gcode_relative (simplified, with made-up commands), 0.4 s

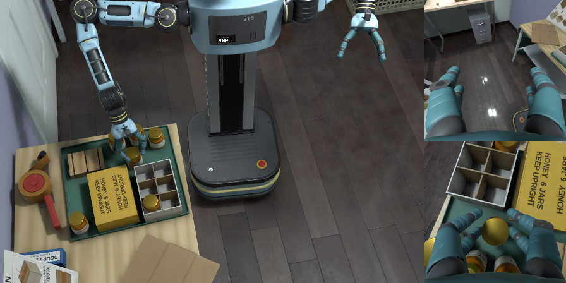R 407 -403 870, 49 21 -85, 40 -92 0, 39, tips 19 -28 130, 19 27 131, -19 30 131, -19 -31 131. L 329 368 1185, 80 -18 -57, -25 -97 -4, 112, tips 19 66 131, 19 -66 131, -19 -66 131, -19 66 131. Base. Camera 1488 -185 2547, -55 3 -84, 10 99 -3

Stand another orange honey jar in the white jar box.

T1 G91 G1 X-0.3 Y0.1 Z10.9 A0.0 B0.0 C0.0 S17.7
T1 M100 (thumb) 0.0 5.8 -1.0
T1 M100 (index) 0.0 -9.2 -1.7
T1 M100 (middle) 0.0 -9.3 -2.4
T1 M100 (ring) 0.0 9.1 -2.3
